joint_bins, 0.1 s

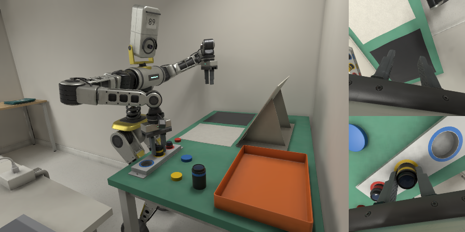R joints 70 88 -82 120 -96 81 -117, 331 -380 39, 0 1 -100, -51 -86 0, 35. L joints 113 39 -89 104 -68 101 -68, 400 140 251, 0 0 -100, -71 71 0, 45. Torso joints 350. Base. Camera 718 -999 366, -43 87 -25, 90 43 -7

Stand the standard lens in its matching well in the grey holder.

128 128 128 128 128 128 128 110 128 128 128 128 128 128 128 104 128 128 128 128
